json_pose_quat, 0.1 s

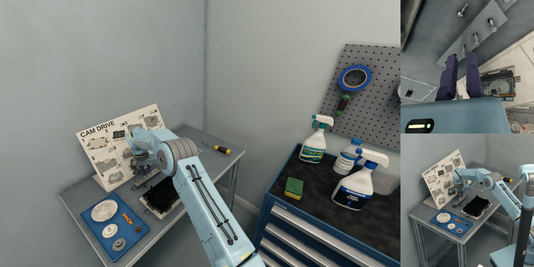R 725 162 58, 0 0 -100, 12 99 0, 14. Base. Camera 23 151 682, 79 -31 -53, -37 -93 0
{"arm": {"position": [0.725, 0.162, 0.058], "rotation": [0.002, 0.061, 0.998, 0.001], "gripper": 0.014}, "base": [0.000, 0.000, 0.000]}

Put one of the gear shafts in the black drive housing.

{"arm": {"position": [0.725, 0.160, 0.046]}}
